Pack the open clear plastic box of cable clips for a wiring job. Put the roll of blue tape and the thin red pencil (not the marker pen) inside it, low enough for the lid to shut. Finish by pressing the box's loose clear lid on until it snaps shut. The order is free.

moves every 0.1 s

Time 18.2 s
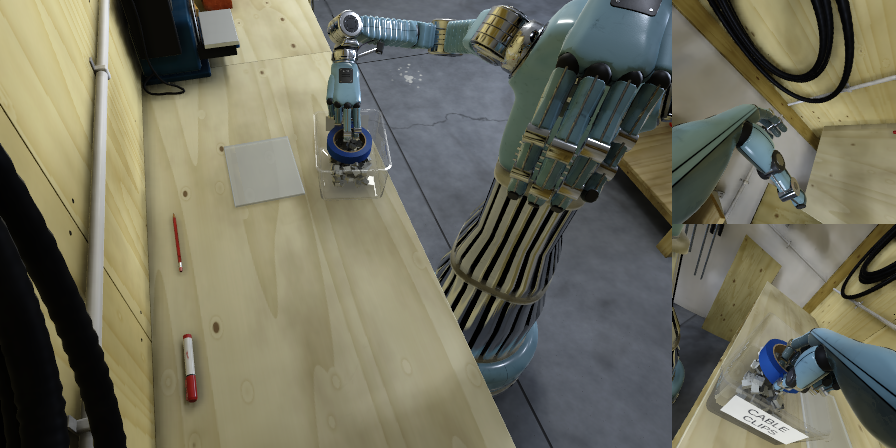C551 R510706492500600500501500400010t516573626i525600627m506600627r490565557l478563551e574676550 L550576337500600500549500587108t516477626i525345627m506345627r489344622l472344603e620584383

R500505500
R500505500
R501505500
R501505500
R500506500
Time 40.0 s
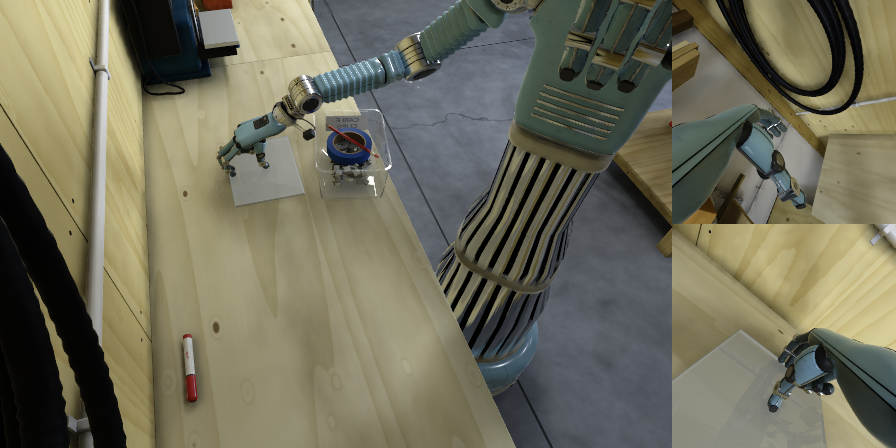C551 R445726478500600500404500474069t516546628i525632627m507632627r491563571l479561563e550669516 L550546337500600500549500587108t516477626i525345627m506345627r489344622l472344603e617555389

R501503501
R500504505
R499504510
R498504519i500501500
R497504529501500499500t500499500
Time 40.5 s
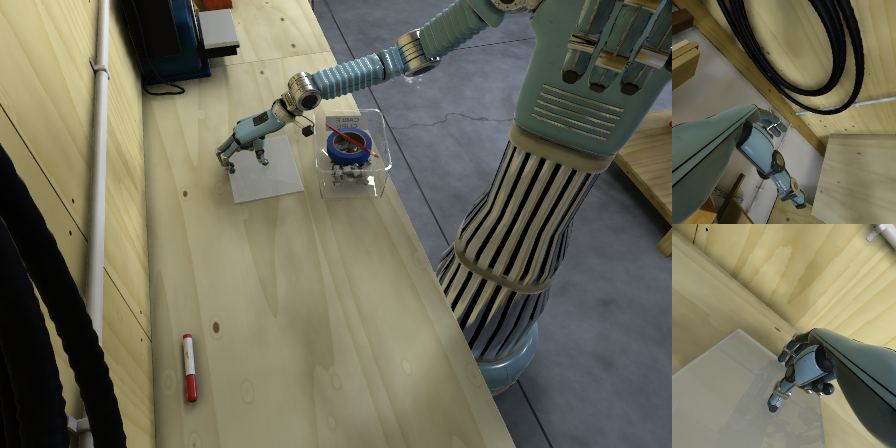C551 R444726483499600500404499473070t516546628i526632627m507632627r491563571l479561563e550667518 L551546337500600500549500587108t516477626i525345627m506345627r489344622l472344603e617555389

R497504536
R497505539i499500501
R497505540
R497505540m500500501
R497505540
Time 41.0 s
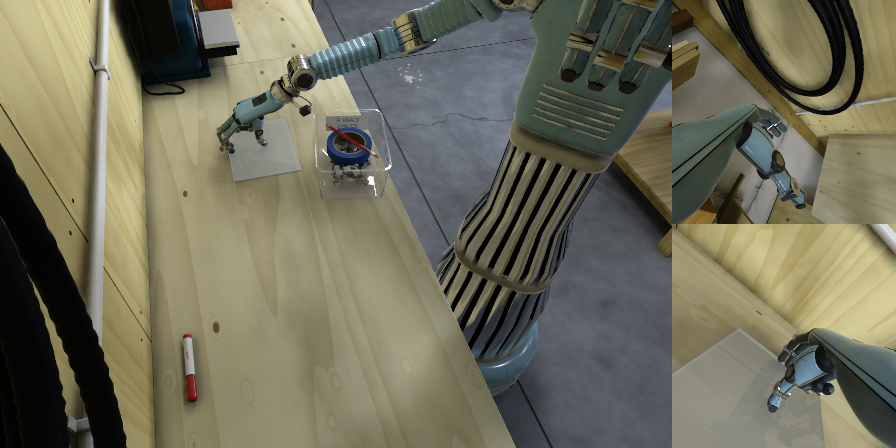C551 R442726502499600499404499473071t516546628i526633627m507633627r491563571l479561563e547659528 L550546337500600500550500587108t516477626i525345627m506345627r489344622l472344603e617555389

R496505540i498499501
R498505539
R501505539
R506505539i499498500
R513505538
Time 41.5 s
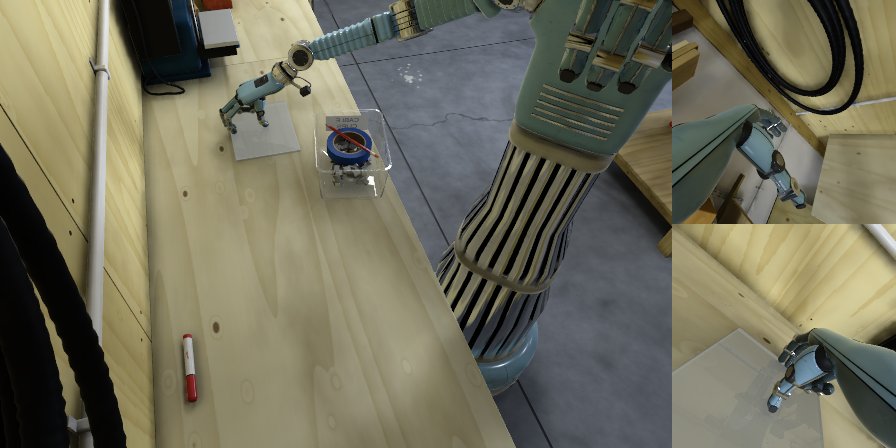C551 R441726521499600500404499473071t516546628i525633628m507633627r491563571l479561563e546653533 L550546337500600500550500587108t516477626i525345627m506345627r489344622l472344603e617555389

R521505534
R528505529t499499500i500498500
R534505522m499499500
R538505517i501498500m499498500
R539505514
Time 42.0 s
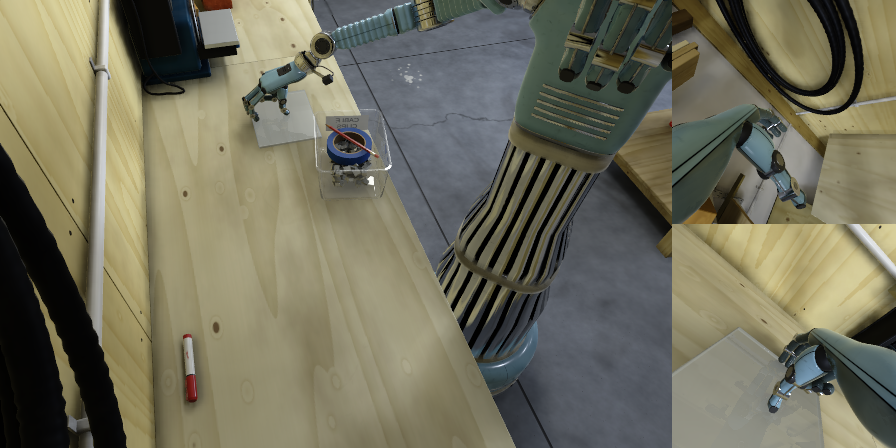C551 R457726534499600500404499473071t516546628i525633627m506633627r491563571l479561563e559652542 L550546337500600500549500587108t516477626i525345627m506345627r489344622l472344603e617555389

R540505512
R540505511
R541504511
R541504511t501499500i500498501
R540504511m501499500
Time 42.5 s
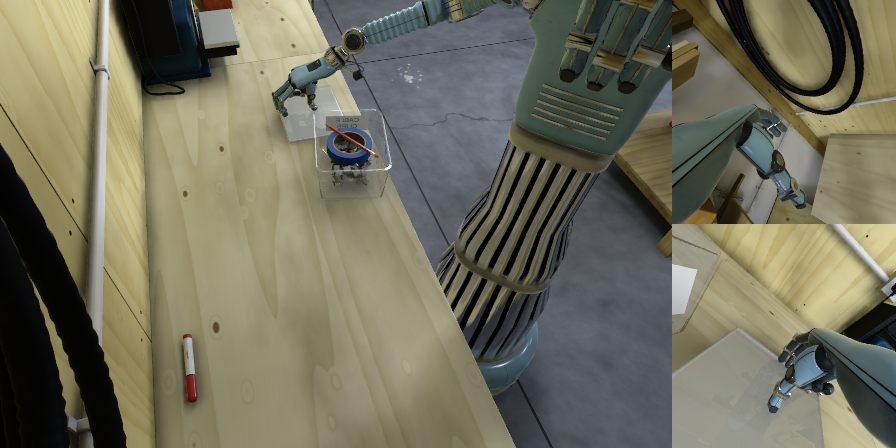C551 R477726539499600501404499473070t516546628i526633627m506632627r491563571l479561563e578650550 L550546337500600500549500587108t516477626i525345627m506345627r489344622l472344603e617555389

R540504511i500497501
R540504511
R540504510m500501500
R540504510
R534504510t500500499
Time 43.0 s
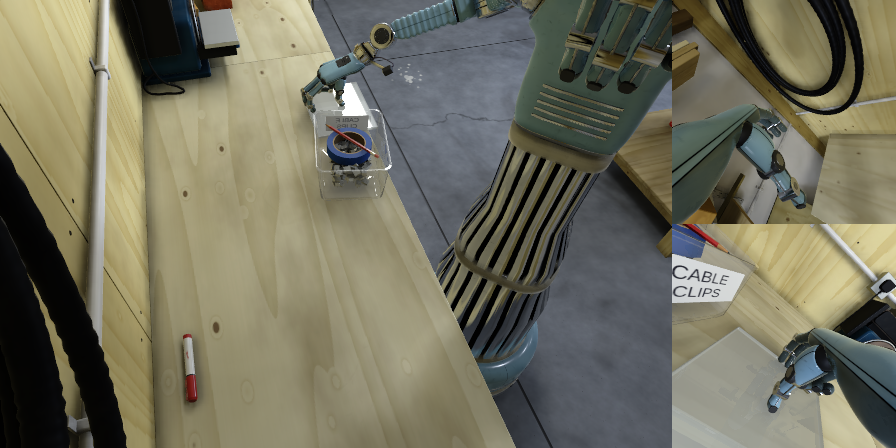C551 R496726545499600500404499474071t516546628i526633627m507632627r491563571l479561563e597647551 L550546337500600500549500587108t516477626i525345627m506345627r489344622l472344603e617555389

R524504507
R514504504
R507504502t500498499i500496501
R504504501
Rt499496499
Rt499495499
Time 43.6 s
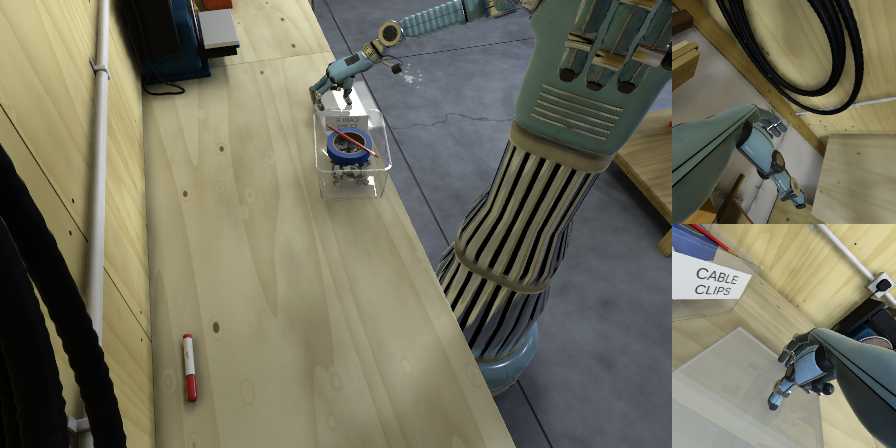C551 R501726546499600500404499474068t516548628i526633627m507632627r491563571l479561563e602647550 L550546337500600500549500587108t516477626i525345627m506345627r489344622l472344603e617555389

R501489501502500498500t499491499i500500501m500503500e503491505
R503470502505501497500t500491499e511486506
R504462504510502495500t500495499i500503500e515491501
R507471508517504493500t500499500i500503499e513504493
R506479512522506492500t500501500e507511491
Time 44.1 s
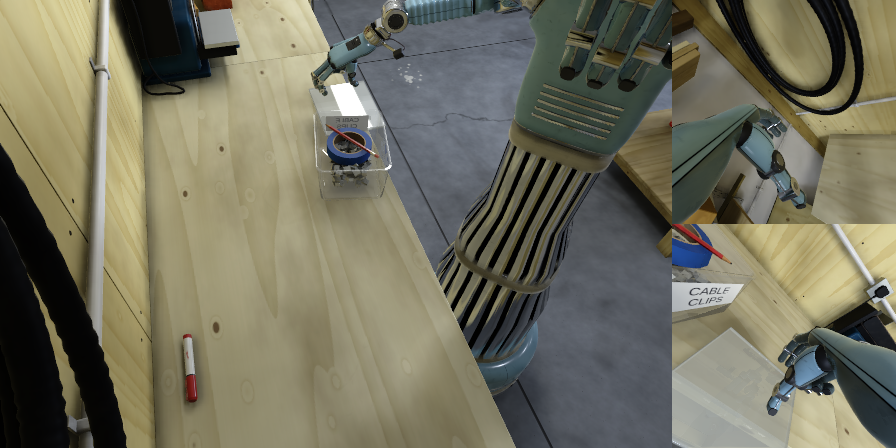C551 R504713550508598519403512479076t516542627i526634628m507635627r491563571l479561563e608645550 L550546337500600500549500587108t516477626i525345627m506345627r489344622l472344603e617555389

R506483514524507491500e500511493
R506484514525507490500i500501500
R506484514525507490500 L500499501
R506485514525507491500e485517492
R507486513525507490500e483520490
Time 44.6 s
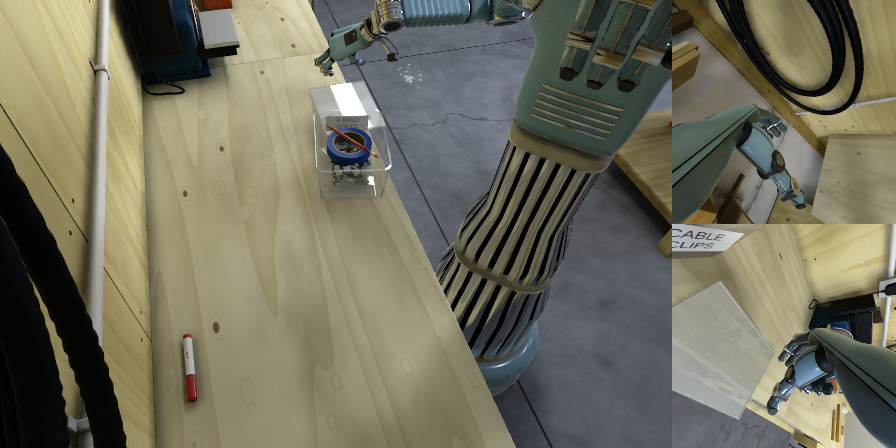C551 R508703560528577558405532503076t516543628i526635627m507635627r491563571l479561563e604651547 L550546337500600500549500587108t516477626i525345627m506345627r489344622l472344603e617554389

R506488511521506491500e483512495
R503493506511503495500
hold
hold
hold
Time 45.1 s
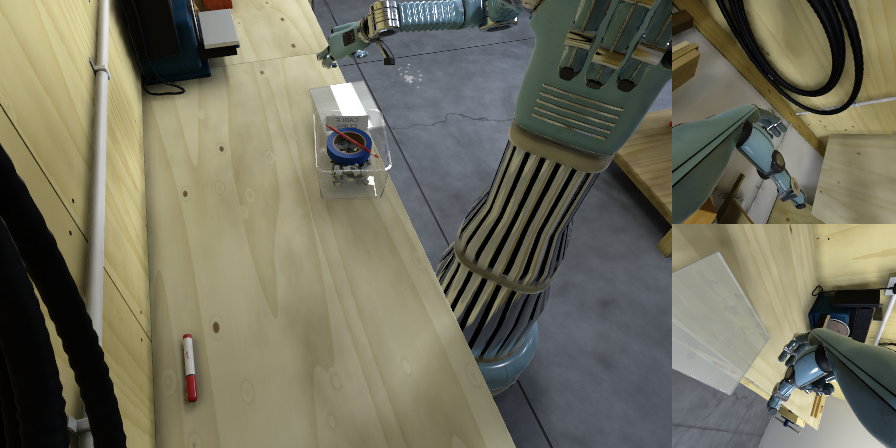C551 R509700562535566567408537512076t516543628i526635627m507635627r491563571l479561563e600654545 L550546337500600500549500587108t516477626i525345627m506345627r489344622l472344603e617554389

hold
hold
R500501500501500499500
R501503502503500498500
R502507504505499497500e496499502
R502511507508499495500e494496505
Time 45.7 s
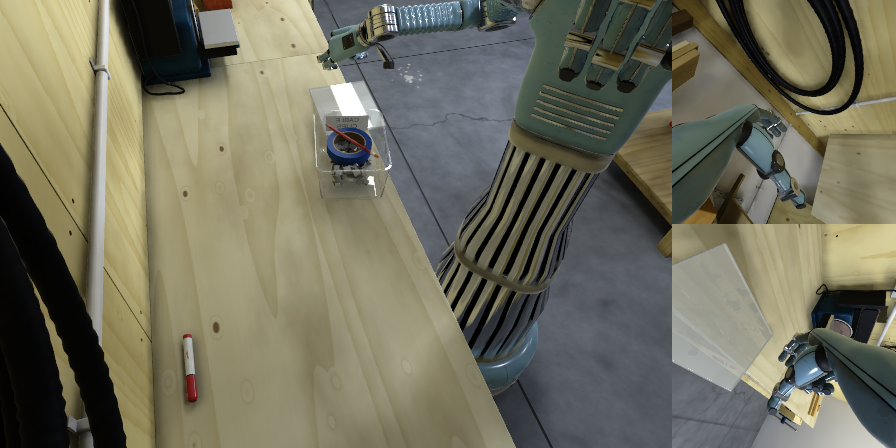C551 R510702564537560571409539514076t516543628i526635627m507635627r491563571l479561563e599654546 L550546337500600500549500587108t516477626i525345627m506345627r489344622l472344603e617554389

R503514511511498493500e490495505
R504515514514497492500e489495506
R505515516518496491500e487494507
R505513519522494491500e484492508
R505509523526492490500e483490509
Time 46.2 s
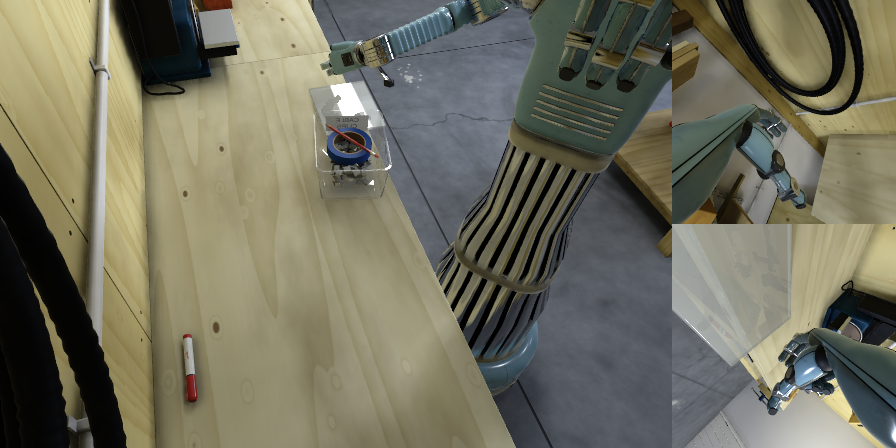C551 R512708574538526589415547522076t516543628i526635627m507635627r491563571l479561563e592651549 L550546337500600500549500587108t516477626i525345627m506345627r489344622l472344603e617554389

R504505525529489490500e481489509
R500499525532486491500e480487509
R497492524535482491500e479486508
R493485521537478492500e479485508
R488480515538473492500e479483508
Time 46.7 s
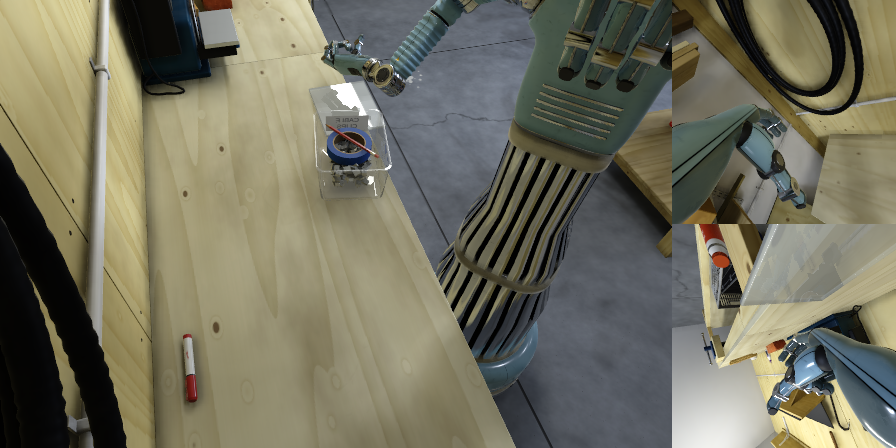C551 R508701586505460591414544525076t516543628i526635627m507635627r491563571l479561563e581644554 L550546337500600500549500587108t516477626i525345627m506345627r489344622l472344603e617554389

R485477508538469492500e479481508
R484477500537465492500e478479507
R485479492535462490500e478479506
R487483486533459488500e479478505
R493488483531458487500e480478503
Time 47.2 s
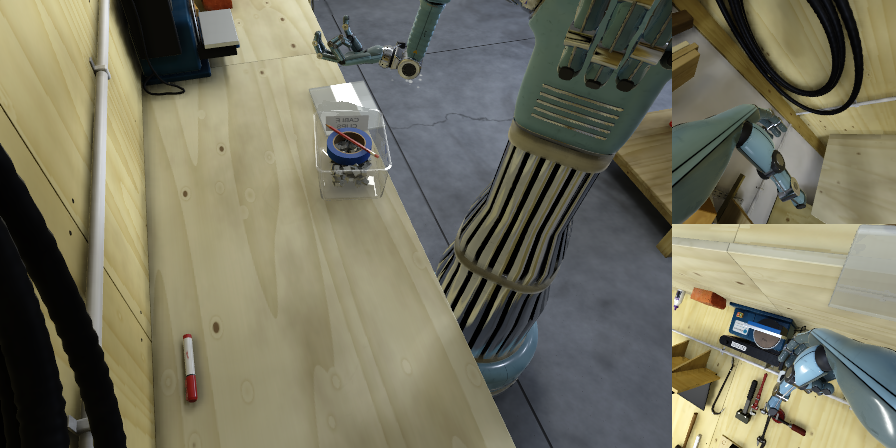C551 R498688580447420528416553492076t516543628i526635627m507635627r491563571l479561563e569633557 L550546337500600500549500587108t516477626i525345627m506345627r489344622l472344603e617554389

R500493482529458484500e480480503
R508498484526460482500e481479502
R515501489524462480500e481479500
R520501496522464479500e483482499
R523499502520468479500e485482499
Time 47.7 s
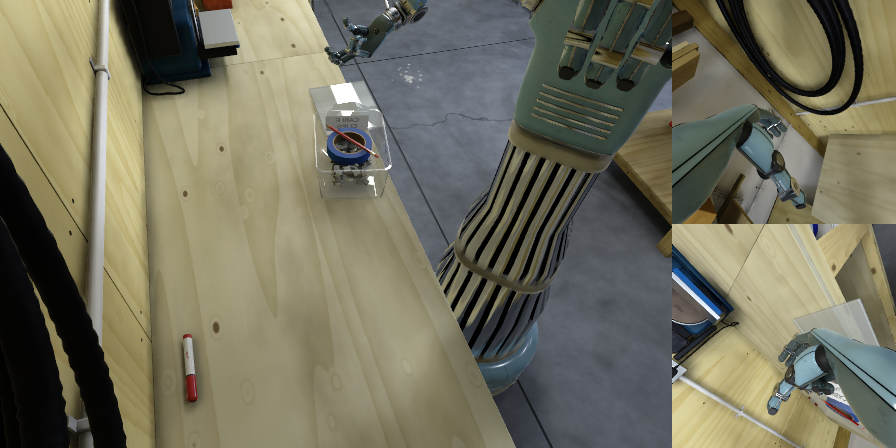C551 R504689571431450447456586474076t516543628i526635627m507635627r491563571l479561563e559622557 L550545337500600500549500587108t516477626i525345627m506345627r489344622l472344603e617554389

R524498506518473480500e486482498
R523496510516477481500
R521494512514480483500
R518494512511485486500
R514494510508489489500
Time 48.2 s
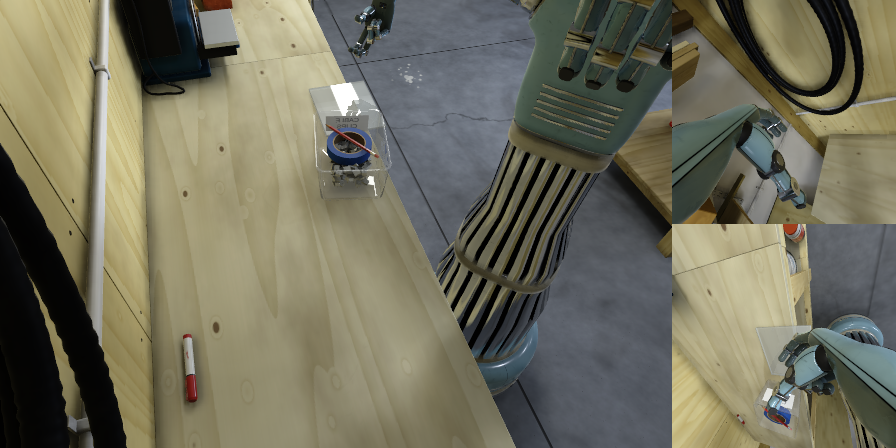C551 R516688576448489415495599490076t516543628i526635627m507635627r491563571l479561563e553614556 L550546337500600500549500587108t516477626i525345627m506345627r489344622l472344603e617554389

R509495507506493492500
R505497504503496496500
hold
L501500500
hold
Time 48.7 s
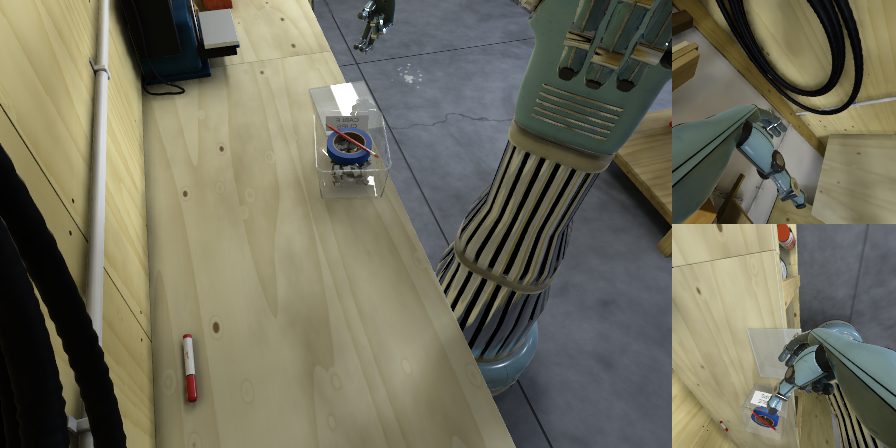C551 R518688577452495412501600494076t516543628i526635627m507635627r491563571l479561563e552613556 L550546337500600500550500587108t516477626i525345627m506345627r489344622l472344603e617554389

hold
R512517490501501501500t500508500i500492500m500492500
R523534481502501501500t500512500i500488500m500488500e491503494
R528539478502501500500t500512500i500488500m500488500e493509495
R528539479503501500500t500512499i500488500m500488500e498510497
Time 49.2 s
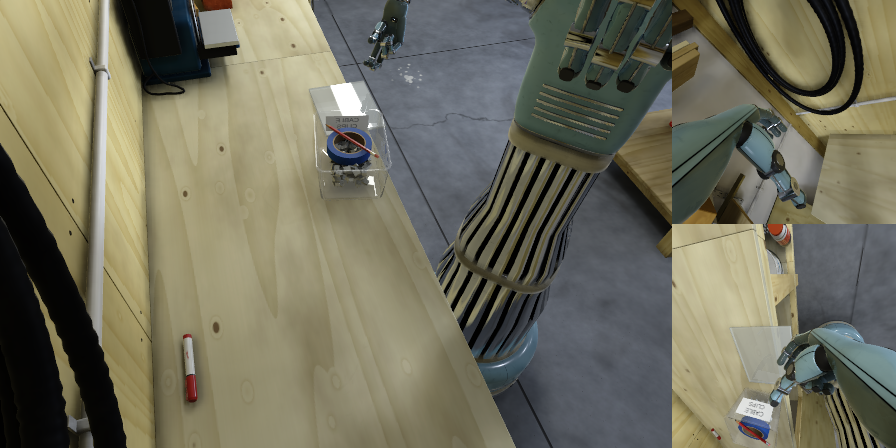C551 R527702570451497413499600497052t516554628i526623627m507623627r491563571l479561563e550615555 L550546337500600500549500587108t516477626i525345627m506345627r489344622l472344603e617555389

R527540479503501500500t500512499i500488500m500488500
R524539480t500512499i500488500m500488500
R517538484502500499500t500502500i500499500m500499500
R508537489t500508499i499495499m500495499r500500497l501500497
R500534493t500501500i500498500m500499500r500501500l501500500
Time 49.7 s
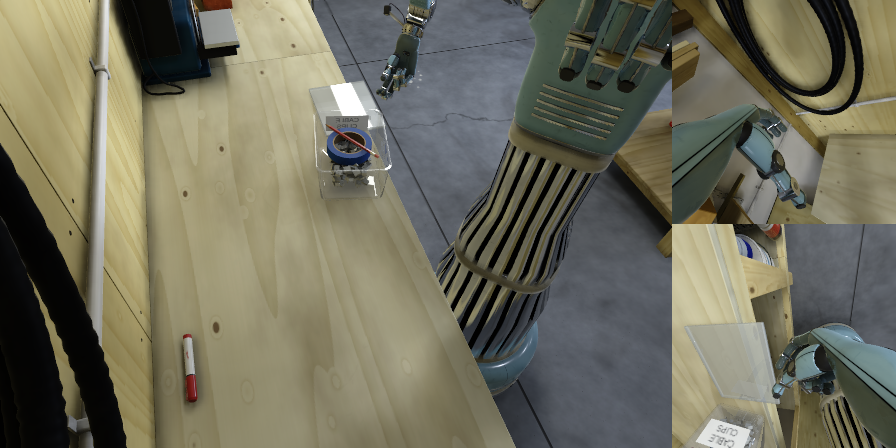C551 R536723561450499413499600499029t516567627i525612627m507612627r491563570l479561562e554625554 L550546337500600500549500587108t516477626i525345627m506345627r489344622l472344603e617555389

R494530495t500508499i499493499m500493499r500500498l501500498
R490520492t500501500i500498501m500498501r500500502l501500501
R487510488
R486503487t500498500
R486500487
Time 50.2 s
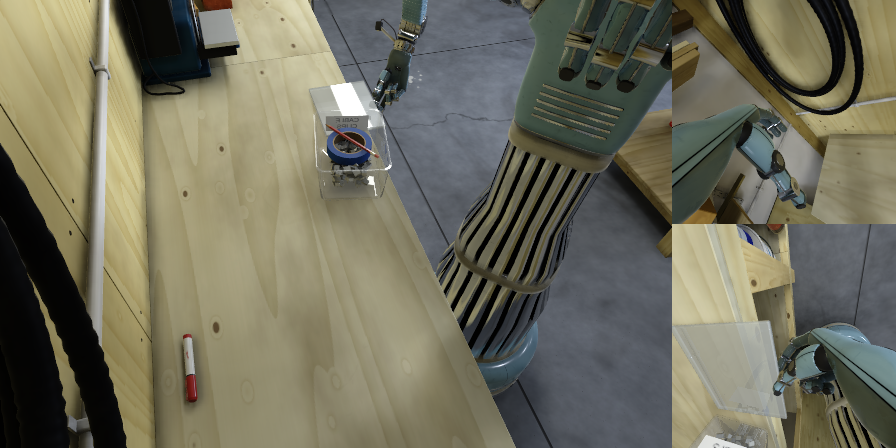C551 R530731556450500413500600500023t516569626i525609628m507609628r491563571l480561563e554632552 L550546337500600500549500587108t516477626i525345627m506345627r489344622l472344603e617555389

R487499487
R488499487
R493500492
hold
hold
R501499500
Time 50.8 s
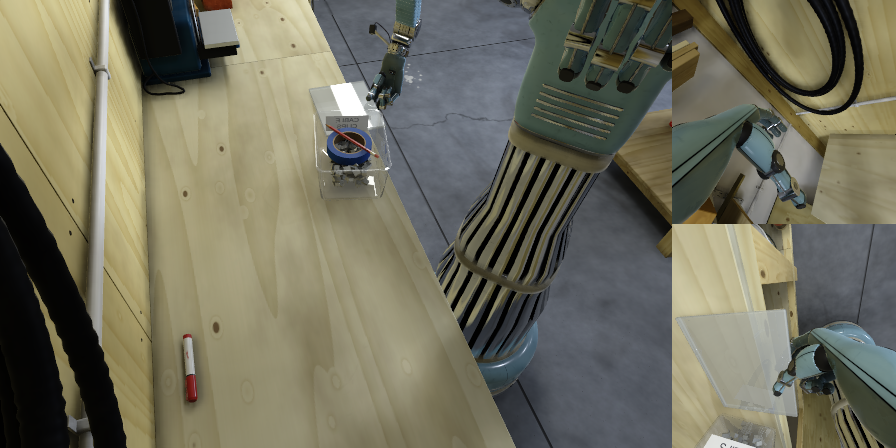C551 R526730552450500413500600500024t516569626i525609628m507609628r491563571l480561563e549630550 L550546337500600500549500587108t516477626i525345627m506345627r489344622l472344603e617555389

hold
Rt500502502i500495500m500495500
Rt500505500
Ri500495500m500495500
Rt500503499i500495500m500495500
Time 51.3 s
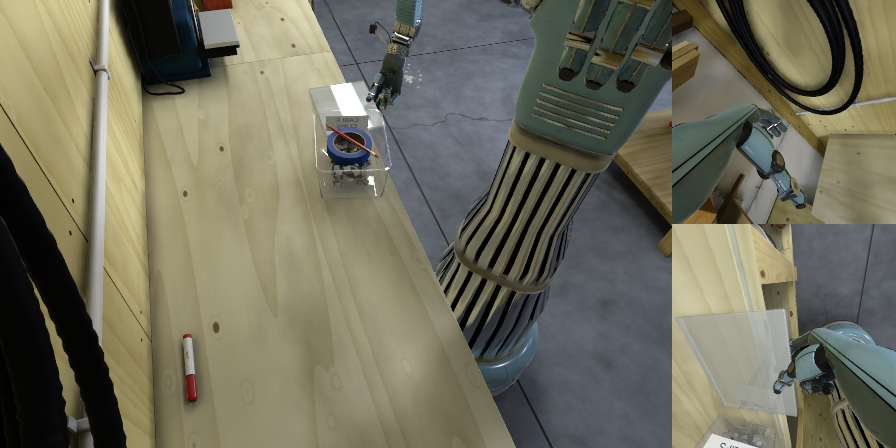C551 R526730552450500413500600500015t516573627i525604628m507604628r491563571l480561563e549629550 L550546337500600500549500587108t516477626i525345627m506345627r489344622l472344603e617555389

Ri500495500m500495500
Ri500495499m500495499
Rt500501500i500495500m500495500
Rt500505500i500495500m500495500
Ri500495500m500495500
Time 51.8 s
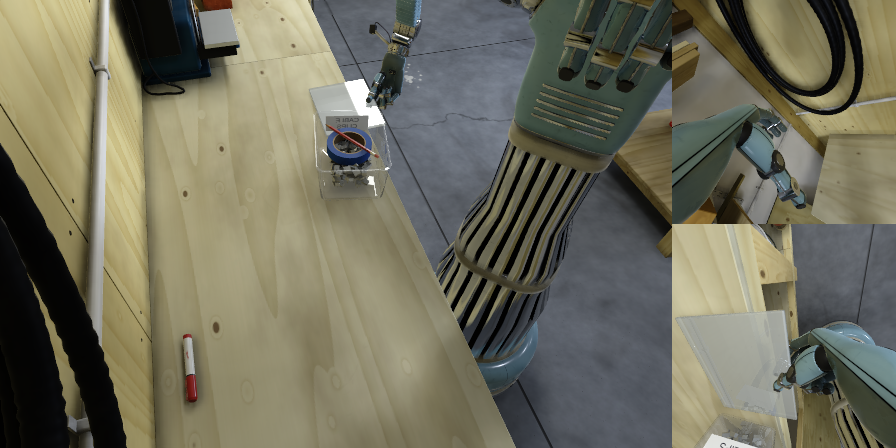C551 R526730552450500413500600500005t516575627i526597628m507597628r491563571l480561563e549629550 L550546337500600500550500587108t516477626i525345627m506345627r489344622l472344603e617555389

Rt500499500i500499499m500499499
Rt501505497i499495497m499495497r499500497l500500497
Rt501513494i498491496m499491496r500499496l501500496
Rt501515493
Rt501516492i497487496m499488496r500500496l501500496
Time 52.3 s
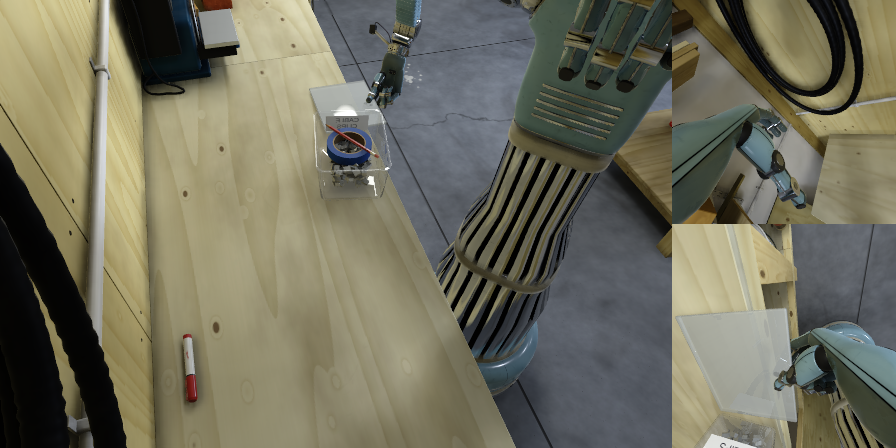C551 R526730552450500413500600500002t516577626i526596627m507595626r491562568l480561559e549629550 L550546337500600500549500587108t516477626i525345627m506345627r489344622l472344603e617555389

Rr500500496
Ri497488497r499500496l501500497
Rt502517492r499500496l500500497
R500499500
R500496500r500500496l500500497e500496500 L501496500e500496501
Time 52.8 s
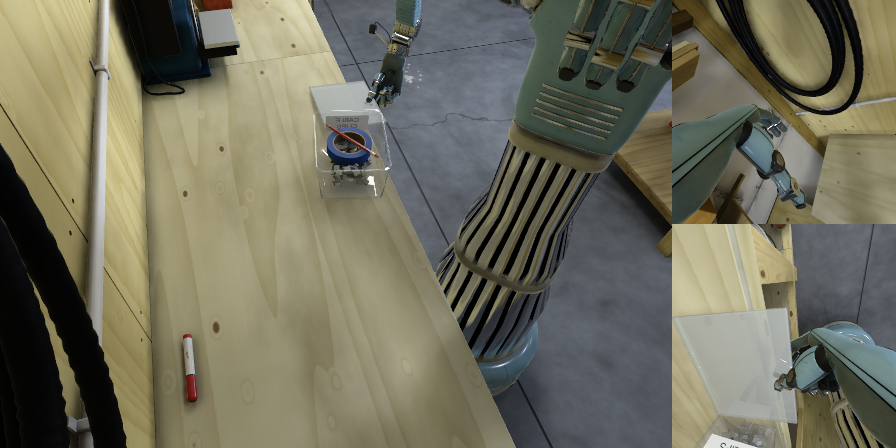C551 R526730551450500413500600500002t516576626i525594627m507594626r491561562l479561554e549629550 L550546337500600500549500587108t516477626i525345627m506345627r489344622l472344603e617555389

R500490500e500490500 L501489500e499490502
R500483500r500501498l500501497e500483500 L501482500e499483502
R500477500e499477501 L501477500e499476505
R501473500r499502499e497473501 L501473500e500468513
R501475500e498475501 L500475500e500471511
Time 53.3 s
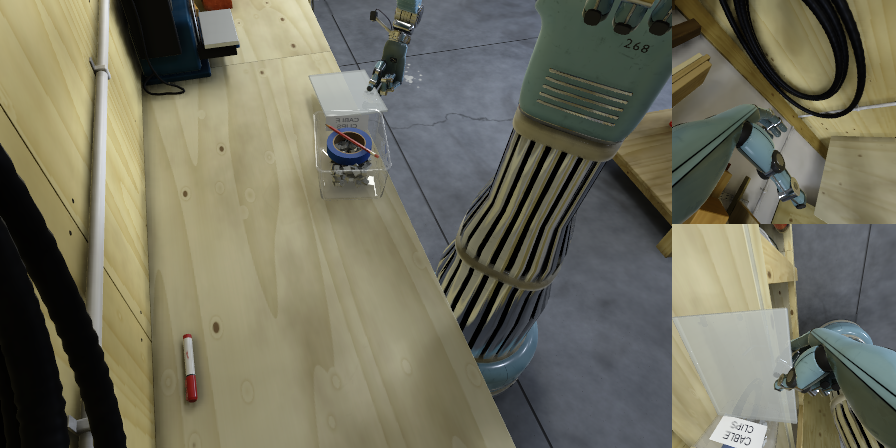C551 R526719551450500413500600500002t516576626i525594627m507594626r491562559l478562551e548619551 L550534337500600501550499587108t516477626i525345627m506345627r489344622l472344603e616543393

R501479500e500479500 L500479500e500478503
R500480500r499502499e500481500 L500480499e499481499
R500480500e501481500 L500480498e499482498
R500479500e501479500 L500479499e499480499
R501478500e500478500 L501479500e500480500
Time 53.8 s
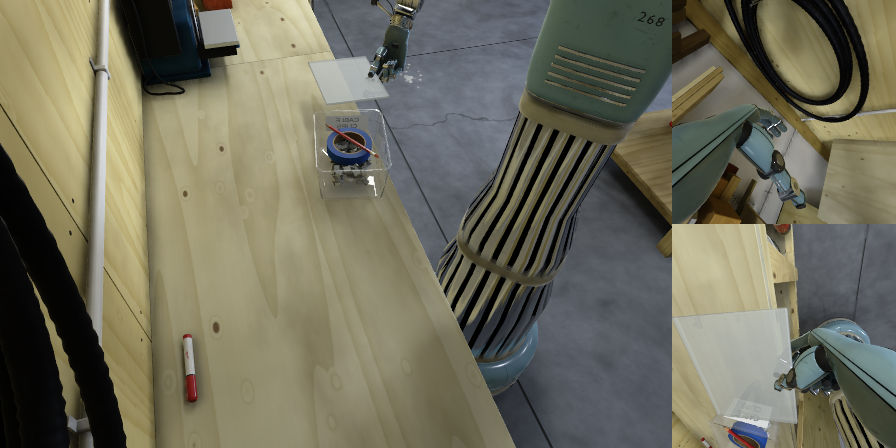C551 R526708551450500413500600500002t516576626i525594627m507594626r490564558l478562551e548608551 L550523337500600500549500587108t516477626i525345627m506345627r489344622l472344603e616531393

R501479500e500479500 L501479501e500480500
R501479500e500479500 L501479500e500479501
R500480500e501480500 L500480499e499481500
R500484500e503484500 L500484499e497490491
R500491499e503491499 L501491499e497497490
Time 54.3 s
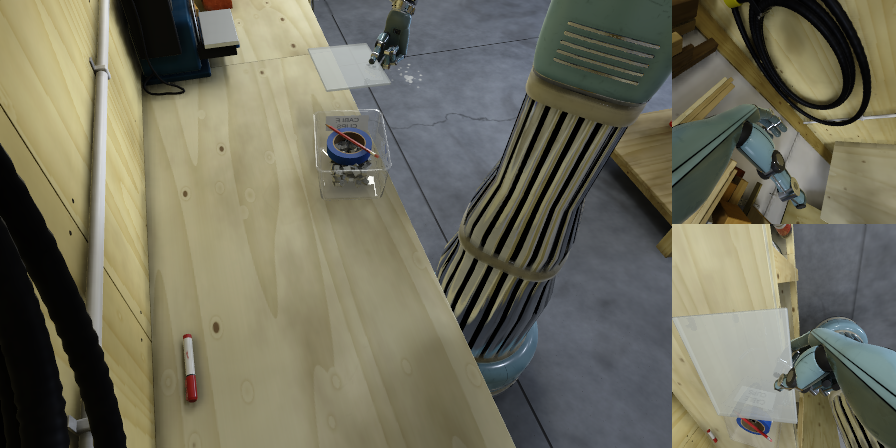C551 R526698552450500413500600500002t516576626i525594627m507594626r490564558l478562551e549597551 L550513337500600500550500587108t516477626i525345627m506345627r489344622l472344603e616522392

hold
hold
R501499501 L501500501
hold
hold
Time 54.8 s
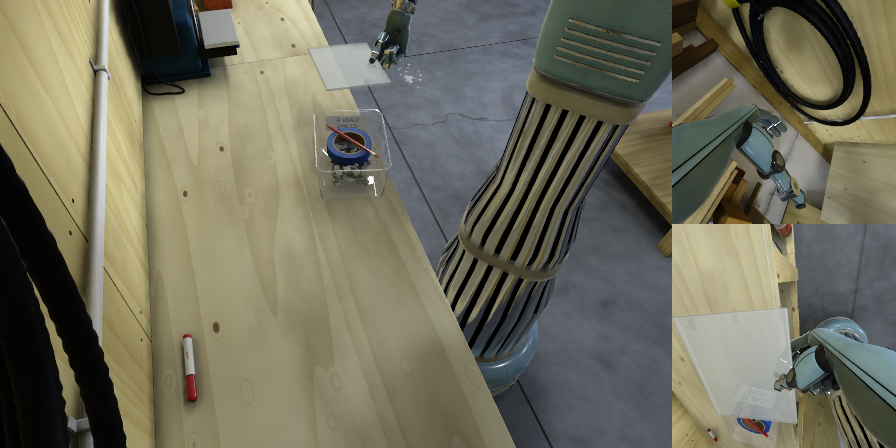C551 R526698552450500413500600500002t516576626i525594627m507594626r490564558l478562551e549596551 L550513337500600500549500587108t516477626i525345627m506345627r489344622l472344603e615522391

R506486485
R512475469501501500500
R515478459501503500500
R516488454501504500500
R516494452501504500500
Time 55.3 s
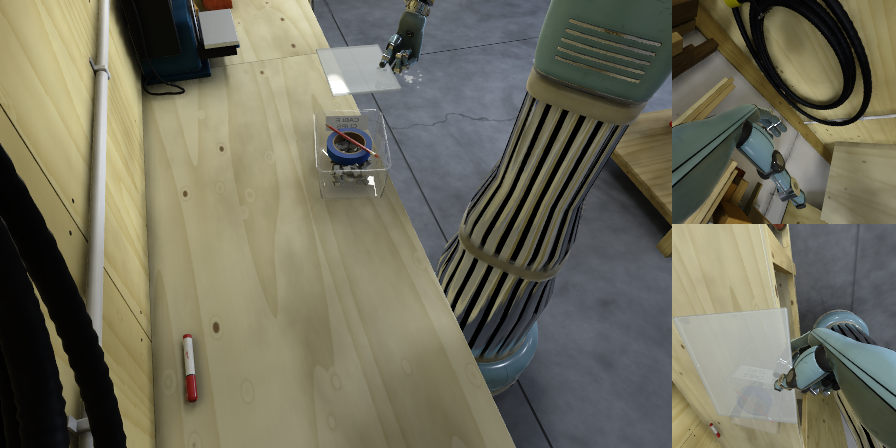C551 R533690533445502416500600503002t516576626i525594627m507594626r490564558l478562551e541583549 L550513337500600500549500587108t516477626i525345627m506345627r489344622l472344603e615522391

R515496452501504499500
R514497452501504499500
R513498452501504499500
R509500451501503499500
R506501451500503500500
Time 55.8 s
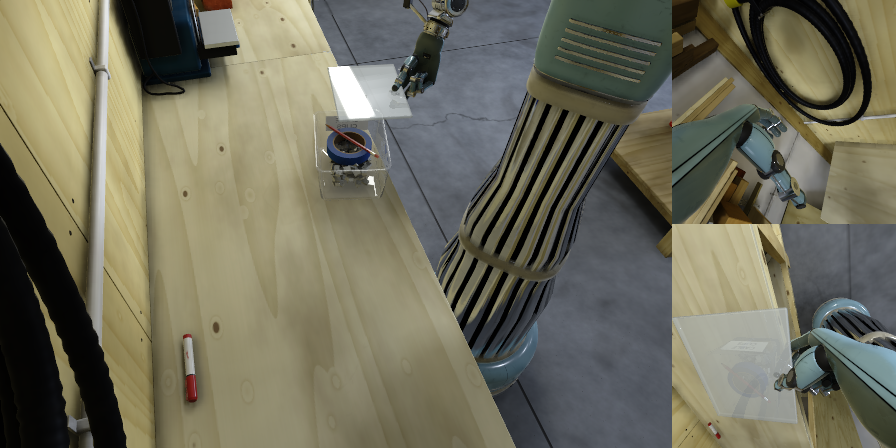C551 R539689507439505421502600505002t516576626i525594627m507594626r490564558l478562551e538581547 L550513337500600500549500587108t516477626i525345627m506345627r489344622l472344603e615522391

R503503451501503500500
R500504451501503499500e495520491
R499504451501503499500
R498504454501503499500
R499502472
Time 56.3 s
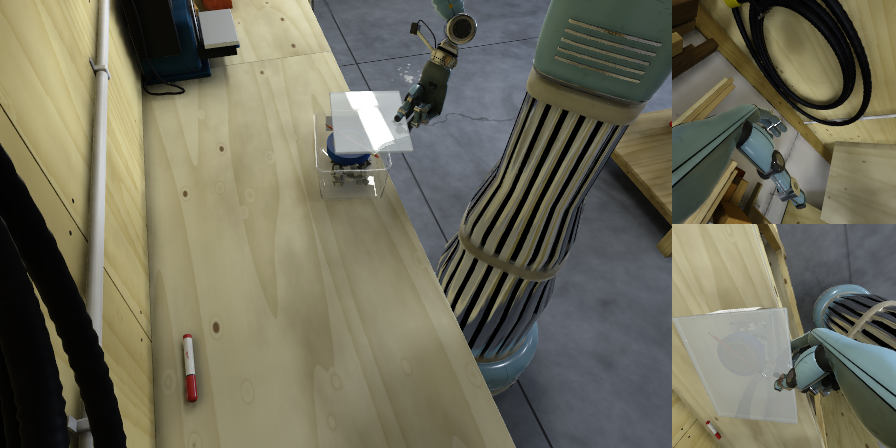C551 R538692482434508425503600507002t516576626i525594627m507594626r490564558l478562551e537592543 L550513337500600500549500587108t516477626i525345627m506345627r489344622l472344603e615522391

R500500491
R501500500 L501499501
hold
hold
hold
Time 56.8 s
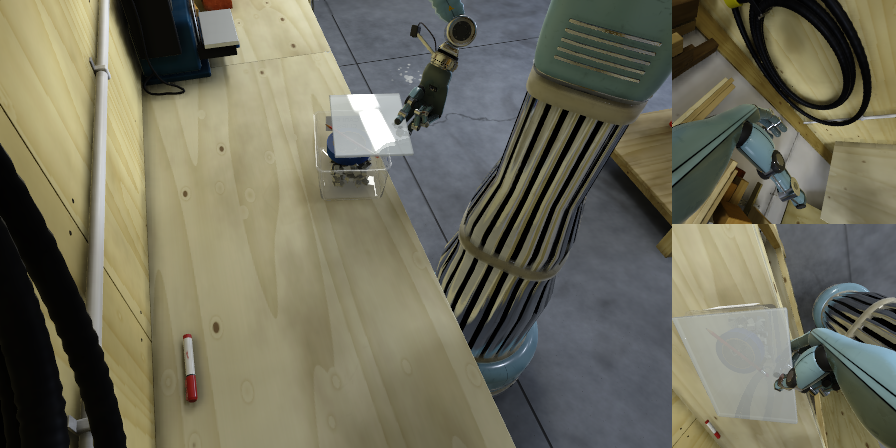C551 R539692481434508425503600507002t516576626i525594627m507594626r490564558l478562551e537593543 L550513337500600500549500587108t516477626i525345627m506345627r489344622l472344603e615522391

R500512500
R500523500t503517493r500501499
R500522501
R501516500
R501511500
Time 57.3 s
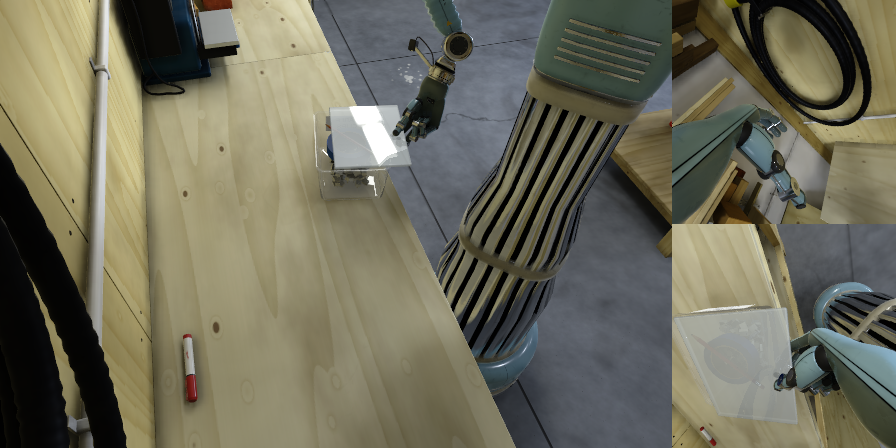C551 R539701481434507425503600507002t516576626i525594627m507594626r490565557l478562551e540600543 L550513337500600500549500587108t516477626i525345627m506345627r489344622l472344603e615522391

R500506500
R500503500
hold
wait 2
R500499501
R500500502
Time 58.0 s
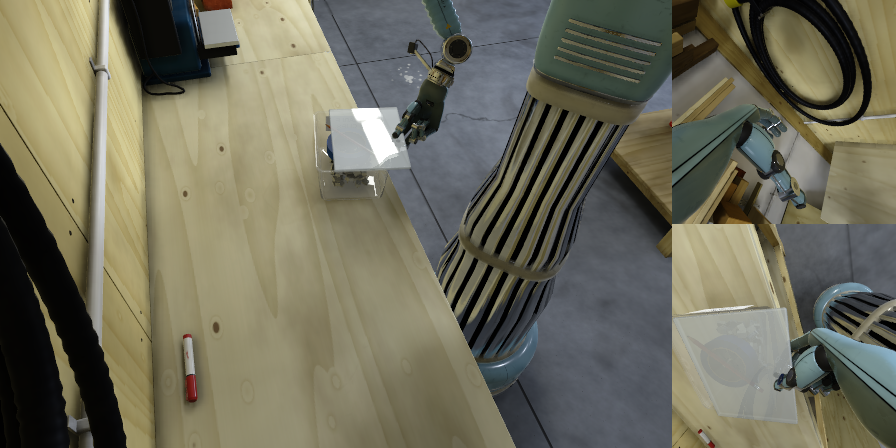C551 R538702481434508425503600507002t516576626i525594627m507594626r490565557l478562551e540602542 L550513337500600500549500587108t516477626i525345627m506345627r489344622l472344603e615522391

hold
R501500501
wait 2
Rt502513495i498492497m499492498
Rt501504498i499497499m500497499
Rt500499500i500501500m500501500
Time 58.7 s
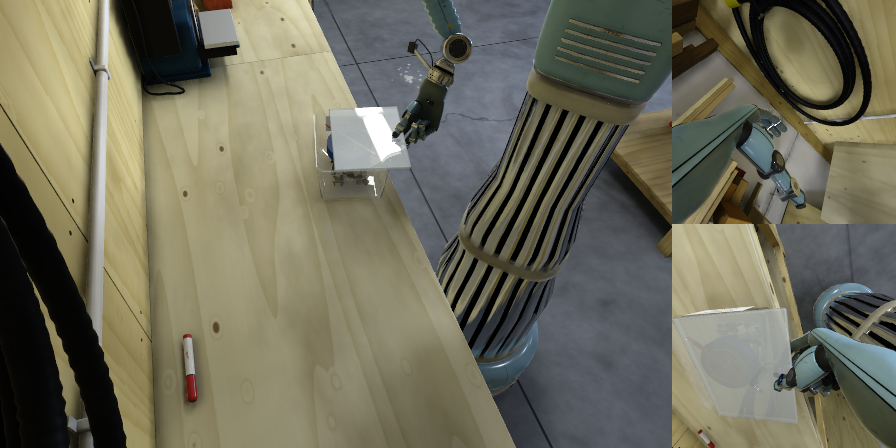C551 R539703482434508425503600507003t516575626i525594627m506594627r490565557l478562551e540602543 L550513337500600500549500587108t516477626i525345627m506345627r489344622l472344603e615522391

Rt500497500i500503500m500503500
Rt500497502i500505500m500505500
Rt500486500i501515500m500518500r500499506l501498504
Rt500489500i500516500m500516500r500499505l502497505
Rt501498499i500511500m500511500r500499510l501499507
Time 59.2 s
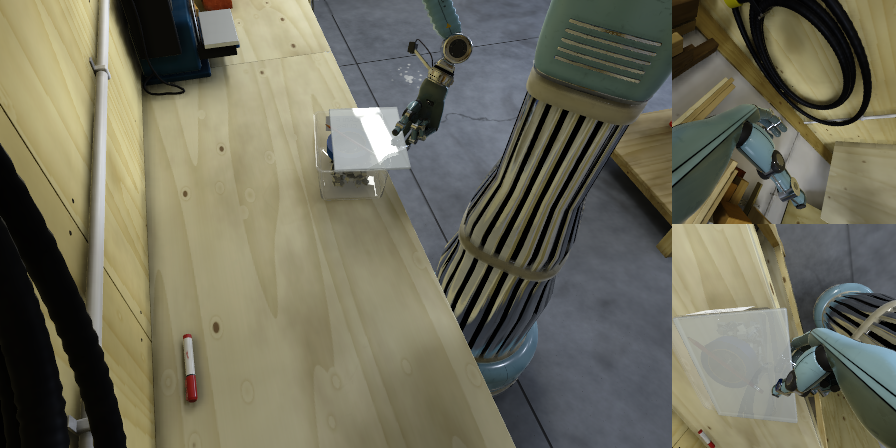C551 R539703482434508425503600507028t516564627i526608627m507609627r490563561l479560555e541602543 L550513337500600500549500587108t516477626i525345627m506345627r489344622l472344603e615522391

Rt500502500m500502500r500500505l501500504
Rt500505500r500501505
Rr500500503l501500502
Rr500500503l501500502
Rt500501499r500500503l501500502
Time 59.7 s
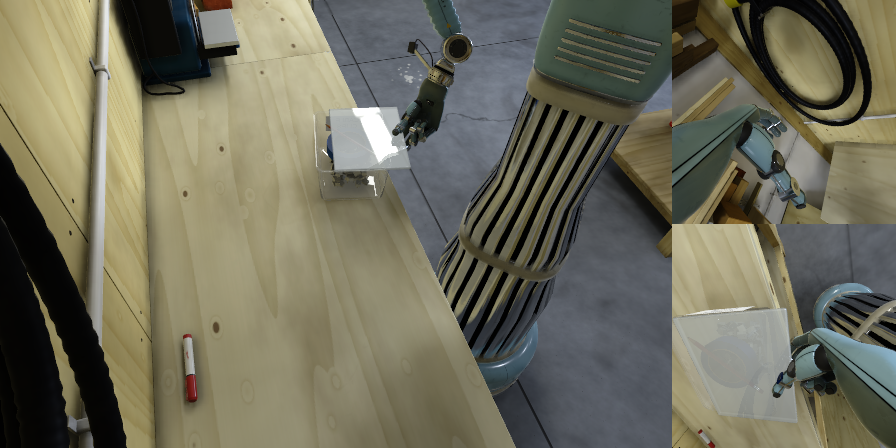C551 R539703482434508425503600507028t516567627i525612627m507611627r491563569l479560560e541602543 L550513337500600500549500587108t516477626i525345627m506345627r489344622l472344603e615522391

Rl501500502
Rr500500502l501501502
R502500500
R509499500
R517499501
R522500502
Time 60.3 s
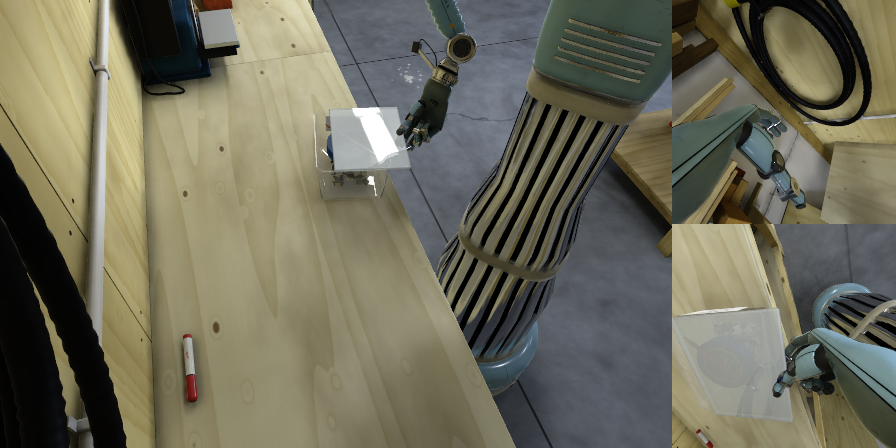C551 R542702482434508425503600507028t516567627i525612627m507611627r491563571l479561563e542603543 L550513337500600500549500587108t516477626i525345627m506345627r489344622l472344603e615522391

R522498501
R516490499
R509483497
R501485498
R494490498
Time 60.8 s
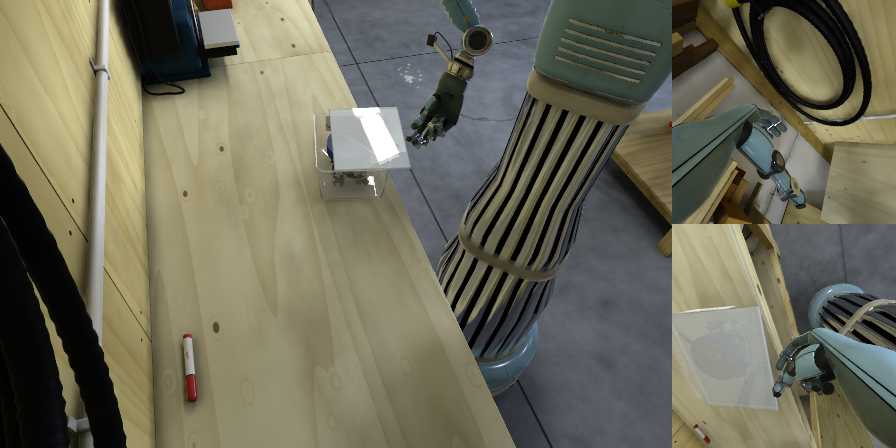C551 R549697482434508425504600508028t516567627i525612627m507611627r491563571l479561563e544602545 L550513337500600500549500587108t516477626i525345627m506345627r489344622l472344603e615522391

R491495498
R490499499
R490500499
R490500500
R491500500
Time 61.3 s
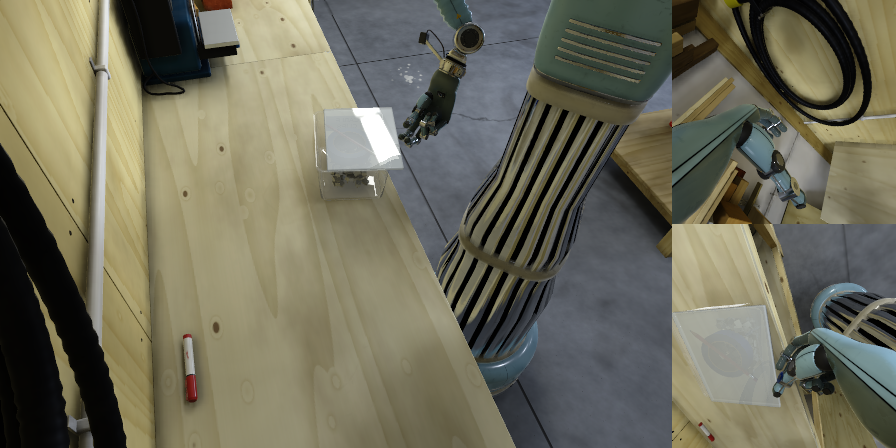C551 R544696481434508425503600507028t516567627i525612627m507611627r491563571l479561563e541599544 L550513337500600500549500587108t516477626i525345627m506345627r489344622l472344603e615522391

R491500500
R491500499
R491500499
R492499499
R493499500
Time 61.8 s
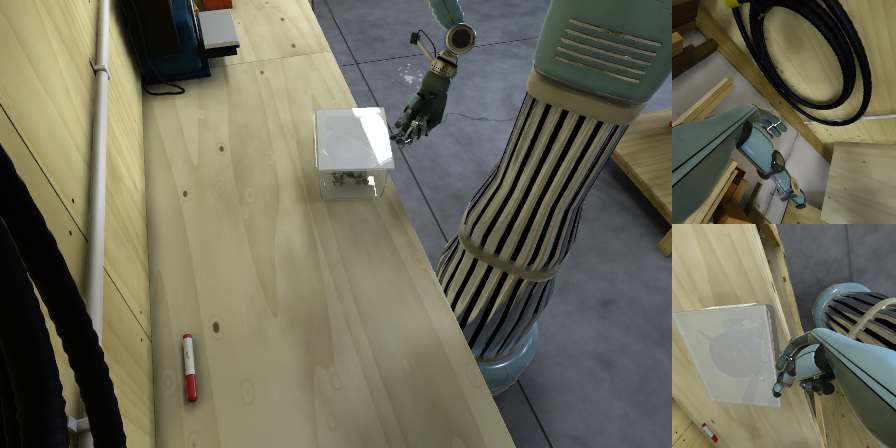C551 R539696481434508425503600507028t516567627i525612627m507611627r491563571l479561563e539597543 L550513337500600500549500587108t516477626i525345627m506345627r489344622l472344603e615522391

R495500500
R497500500
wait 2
R500500500
hold
R501499500
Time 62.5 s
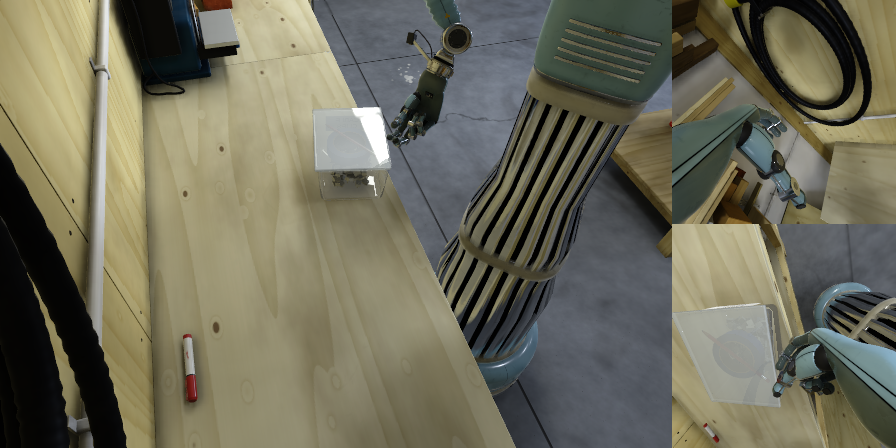C551 R537696481434508425503600507028t516567627i525612627m507611627r491563571l479561563e538596543 L550513337500600500549500587108t516477626i525345627m506345627r489344622l472344603e615522391

R504494500499501500500
R507486500498501501500
R505471500496500502500
R498460499495500503500
R479469495496500502500
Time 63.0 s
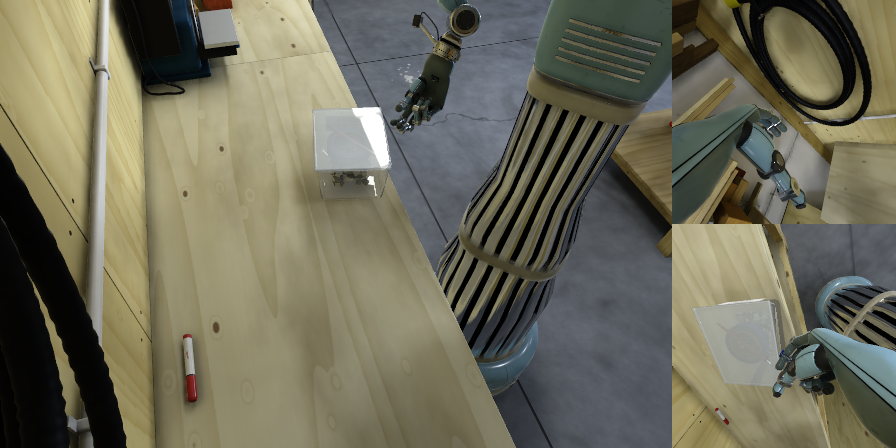C551 R537683481433502425501600502028t516567627i525612627m507611627r491563571l479561563e536589544 L550512337500600500549500587108t516477626i525345627m506345627r489344622l472344603e615522391

R460484491497500502500
R450494489
R449498490
R449499490
R453500490
